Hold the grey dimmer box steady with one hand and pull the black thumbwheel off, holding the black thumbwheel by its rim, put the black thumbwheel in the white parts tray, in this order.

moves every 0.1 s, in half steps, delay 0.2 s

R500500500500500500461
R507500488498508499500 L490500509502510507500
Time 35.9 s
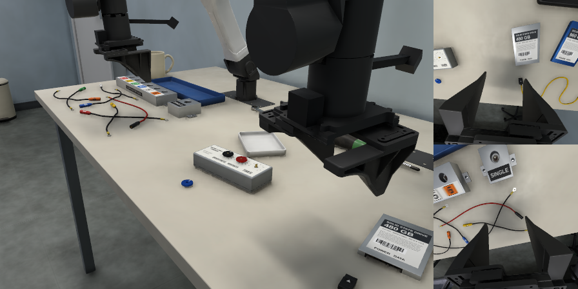C523 R454545462503600501559499419075 L539548341501600501558501418075

R519502467494520498500 L475500525506528517500
R534502440491534494500 L466500538509542525500
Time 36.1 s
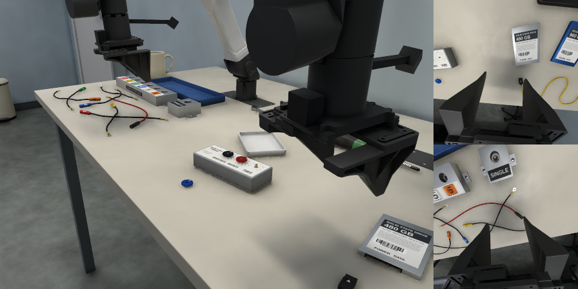C523 R454545461503600501558499418046 L538548342499600502556502417075

R548504416490542492500 L464500544508548529500
R555504403489548489500 L462498547507548533500
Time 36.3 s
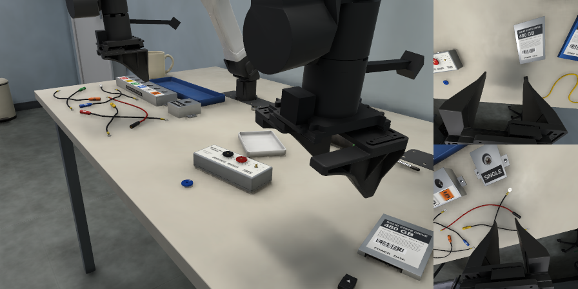C523 R457545456504600497548496412036 L535549345492600506544508411075

R558502396489552485500 L461498551506548534500
R560502397489552483500 L461496551505548532500
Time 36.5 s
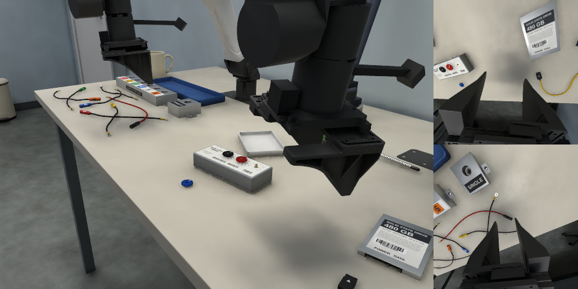C523 R464545445507599492529490405036 L531550351481598511524516404075

R562500391492554482500 L463496550504550534500
R562500396494552478500 L467494551504548534500
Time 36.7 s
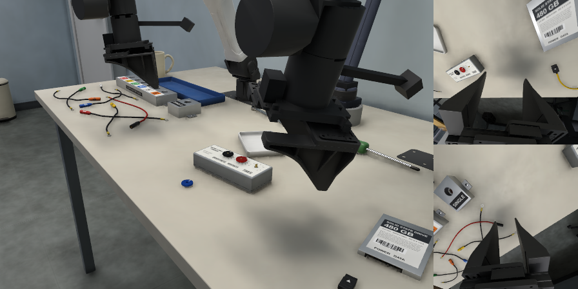C523 R469545437510599488514487402036 L528550354475596515511518402075

R563502398494552476500 L467494556504548534500
R566504403497550475500 L466494560501548535500
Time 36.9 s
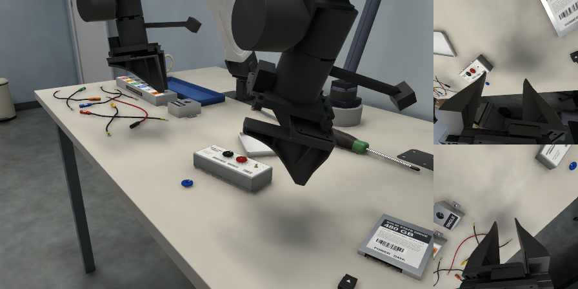C523 R475545427514598484495484401036 L524550359468592521493520402075

R569502405500548472500 L468494559501548537500
R572504408505546470500 L470494559501546537500
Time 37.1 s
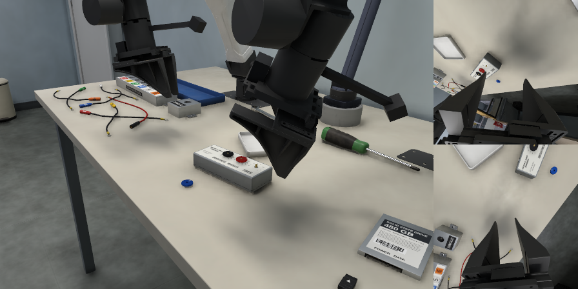C523 R481544418518596479477484404036 L521550364462588527475519405075

R573506413505544470500 L470494561501546537500
R565508427505538476500 L471498562500544534500
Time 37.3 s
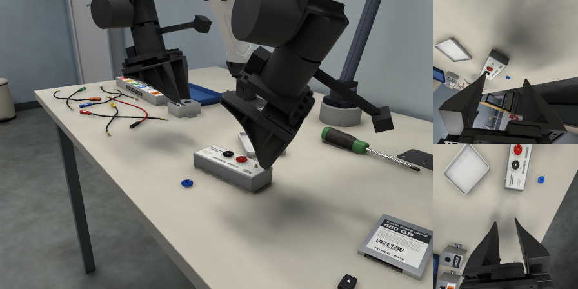C523 R488545410525594477460489409036 L518549369457584534459515410075

R551510447505528481500 L477502560500540532500
R539520466506518485500 L483508549500532528500
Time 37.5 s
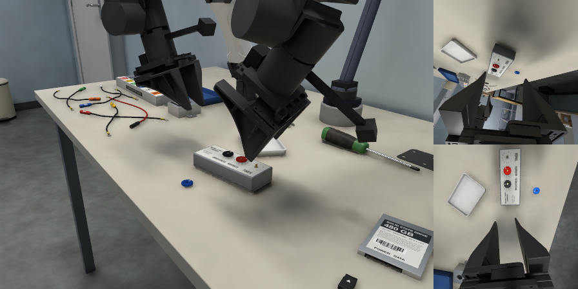C523 R494545402529592475447493415036 L515550375453579540444509417075

R533530476504512489500 L490512537501524520500
R521528485503506493500 L495508524500514511500
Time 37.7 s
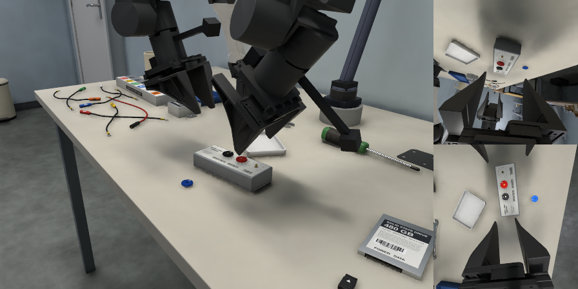C523 R499546398531591474440497420036 L513551381450574546434502425075

hold
R508510497 L499498508
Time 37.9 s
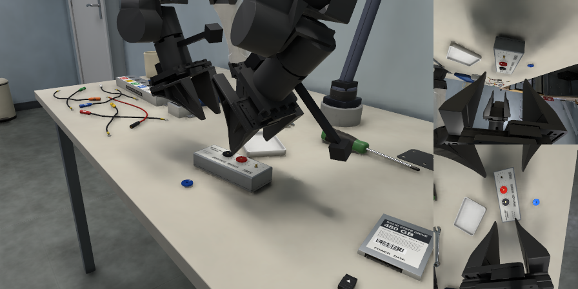C523 R500547397532591473439499421036 L512552382450573548432501427075

hold
hold
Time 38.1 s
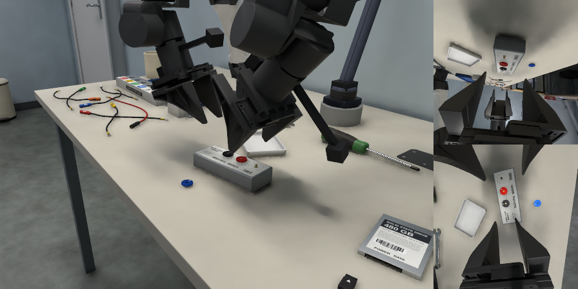C523 R500548396532591474439499421036 L512552382450573548431501427075

R514510492 L502506507501500503500
R527516480499496497500 L502522507503498503500
R538522470496494499500 L502534507503496503500
